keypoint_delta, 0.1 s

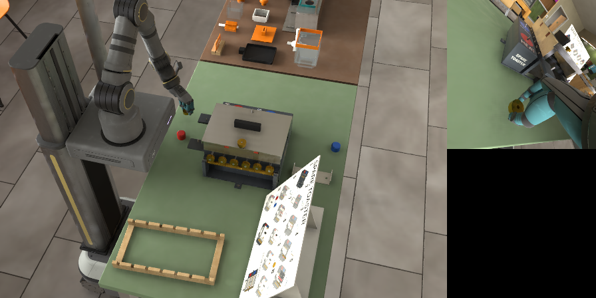R -180 1415 1375, 0 100 0, 70 0 -71, 13, tips 13 20 104, 13 56 105, 5 37 55. Base. Camera 1458, -2 77 64, 100 3 0

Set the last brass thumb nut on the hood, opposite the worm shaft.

R502424499508501491490501509t501513497i501489497m500500498 B500500500
